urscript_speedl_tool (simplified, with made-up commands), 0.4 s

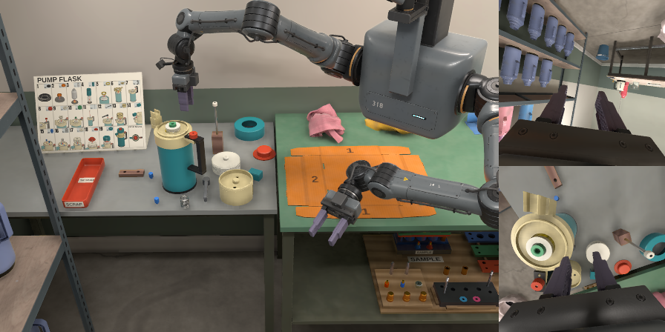R -236 853 1613, -1 100 0, 25 0 97, 38. L 167 952 1050, -57 39 -72, 78 0 -62, 49. Base. Camera 1876, -2 57 82, 100 3 0

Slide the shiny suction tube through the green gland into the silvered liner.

right: speedl(in_tool([-0.064, 0.215, 0.050, 0.01, -0.01, -0.35]), a=5)
right: rq_move(153)
left: speedl(in_tool([0.000, 0.000, 0.000, 0.00, 0.00, 0.00]), a=5)
left: rq_move(121)
set_base([0.000, 0.000, 0.000])
